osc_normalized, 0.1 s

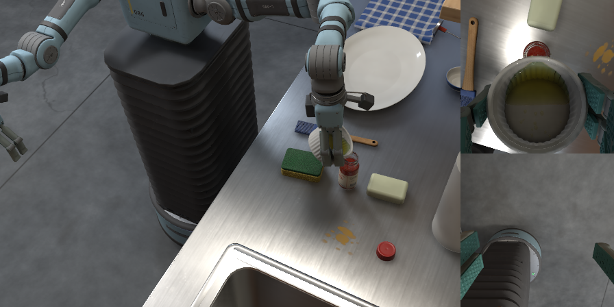R 553 -211 16, 0 0 -100, 0 -100 0, 120. L 278 604 143, -4 11 -99, 94 34 0, 87. Camera 984 843 1027, -51 -38 -77, -49 87 -10

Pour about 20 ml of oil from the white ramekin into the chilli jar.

[0.000, 0.000, 0.000, 0.000, 0.000, 0.000, -1.00, 0.011, -0.018, 0.010, 0.030, 0.008, -0.013, -0.26]
